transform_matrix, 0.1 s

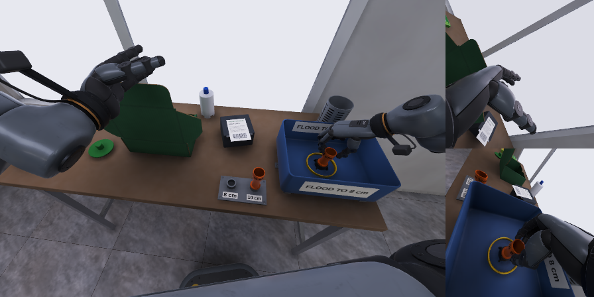R 431 -401 112, -1 0 -100, 71 71 0, 33, tips 14 20 123, 26 69 125, 6 70 125, -14 43 56. L 494 90 406, 51 -85 14, -84 -47 26, 96, tips 17 13 122, 29 -106 123, 6 -107 125, -18 -107 121. Base. Camera 126 -10 568, 62 -8 -78, -13 -99 0
right matrix: -0.706 0.708 -0.010 0.431 0.708 0.707 0.004 -0.401 0.010 -0.004 -1.000 0.112; gripper: 0.033; thumb: 0.014 0.020 0.123; index: 0.026 0.069 0.125; middle: 0.006 0.070 0.125; ring: -0.014 0.043 0.056
left matrix: 0.152 -0.844 0.515 0.494 0.249 -0.471 -0.846 0.090 0.957 0.256 0.139 0.406; gripper: 0.096; thumb: 0.017 0.013 0.122; index: 0.029 -0.106 0.123; middle: 0.006 -0.107 0.125; ring: -0.018 -0.107 0.121
base: 0.000 0.000 0.000

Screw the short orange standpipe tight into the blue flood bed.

right matrix: -0.713 0.701 -0.002 0.440 0.701 0.713 0.003 -0.391 0.003 0.001 -1.000 0.143; gripper: 0.044; thumb: 0.015 0.013 0.123; index: 0.027 0.080 0.124; middle: 0.006 0.078 0.125; ring: -0.014 0.042 0.060
left matrix: 0.151 -0.844 0.515 0.493 0.249 -0.471 -0.846 0.090 0.957 0.256 0.139 0.406
